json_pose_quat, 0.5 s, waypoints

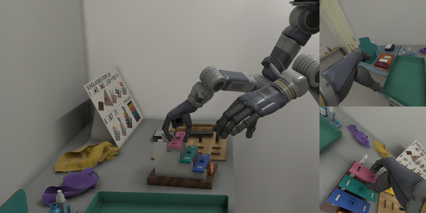R 590 -70 946, 3 -1 -100, 93 -36 3, 33, tips 15 22 124, 23 70 125, 6 70 125, -10 42 56, -22 42 50. L 512 352 1100, 46 -15 -87, -80 -49 -34, 96, tips 15 12 123, 21 -106 124, 4 -106 125, -13 -107 122, -28 -104 102. Base. Camera 791 1337 1438, -10 -96 -26, -99 11 -4
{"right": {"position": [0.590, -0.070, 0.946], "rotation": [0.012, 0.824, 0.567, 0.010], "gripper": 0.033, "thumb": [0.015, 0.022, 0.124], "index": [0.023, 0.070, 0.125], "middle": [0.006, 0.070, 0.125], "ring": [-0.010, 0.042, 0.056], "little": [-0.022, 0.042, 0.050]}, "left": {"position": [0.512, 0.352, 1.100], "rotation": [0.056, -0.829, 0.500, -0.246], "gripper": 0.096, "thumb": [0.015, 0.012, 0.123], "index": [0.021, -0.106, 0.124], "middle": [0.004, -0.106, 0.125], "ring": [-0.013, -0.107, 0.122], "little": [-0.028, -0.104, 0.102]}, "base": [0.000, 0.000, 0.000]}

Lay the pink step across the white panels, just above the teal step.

{"right": {"position": [0.596, -0.073, 0.941], "rotation": [0.005, 0.826, 0.563, 0.003], "gripper": 0.019, "thumb": [0.016, 0.039, 0.120], "index": [0.023, 0.063, 0.123], "middle": [0.006, 0.063, 0.122], "little": [-0.021, 0.041, 0.051]}}
